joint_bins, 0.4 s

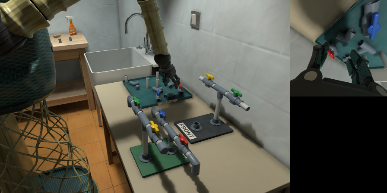R joints 119 -8 11 98 -37 11 13, 829 4 106, 44 29 -85, -57 82 -1, 62. Torso joints 752. Base. Camera 278 -1031 653, 30 82 -48, 94 -35 -2

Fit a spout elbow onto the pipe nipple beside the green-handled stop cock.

126 113 118 128 150 136 142 141 128 128 128 128
